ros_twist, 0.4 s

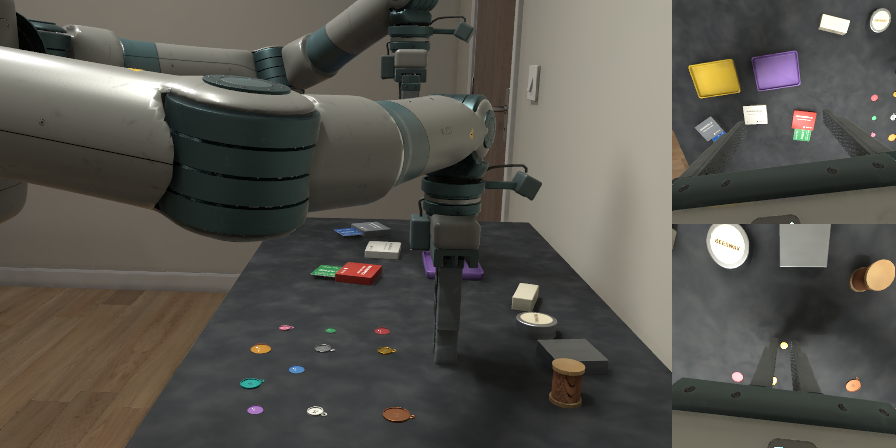R 675 -6 813, 0 0 -100, 0 -100 0, 21. L 637 342 993, 0 0 -100, 0 -100 0, 128. Camera 591 -738 1135, -6 97 -23, 100 6 1

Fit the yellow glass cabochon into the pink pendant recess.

right_twist: {linear: {x: 0.000, y: 0.000, z: -0.003}, angular: {x: 0.00, y: 0.00, z: 0.00}}
right_gripper: {position: 0.018}
left_twist: {linear: {x: 0.000, y: 0.000, z: 0.000}, angular: {x: 0.00, y: 0.00, z: 0.00}}
left_gripper: {position: 0.128}
